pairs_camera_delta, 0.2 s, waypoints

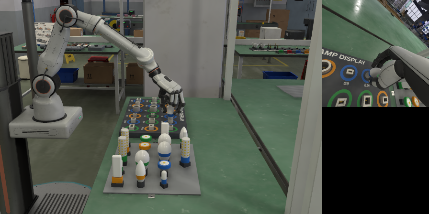R 49 16 1730, -3 95 31, 94 13 -33, 39, tips 21 36 177, 34 97 178, 9 97 178, -14 57 93, -30 56 84. Base. Camera 662, 1 -95 -32

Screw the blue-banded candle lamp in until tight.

position x=+0 y=+0 z=-2 rotation rx=+0.5 ry=-9.0 rz=-3.6 thumb thumb_x=+0 thumb_y=+0 thumb_z=+0 index index_x=+0 index_y=-1 index_z=+0 ring ring_x=+0 ring_y=+0 ring_z=+1 little little_x=+0 little_y=+0 little_z=+0 | base forward=+0 left=+0 turn_left=+0.0
